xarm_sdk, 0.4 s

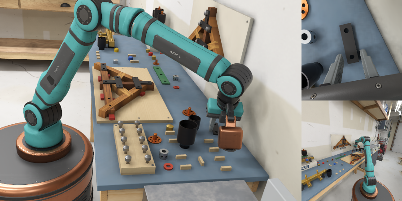R 582 -621 22, 15 29 -95, 88 -47 -1, 34. Base. Camera -62 -1352 560, 41 80 -44, 91 -40 10
arm.set_servo_cartesian([581.9, -620.6, 22.0, -179.7, -19.1, 62.0])
arm.set_gripper_position(266)
base.move(0.0, 0.0, 0.0)

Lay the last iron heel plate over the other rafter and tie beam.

arm.set_servo_cartesian([583.1, -618.1, 15.5, -179.9, -19.2, 61.9])
base.move(0.0, 0.1, 0.0)
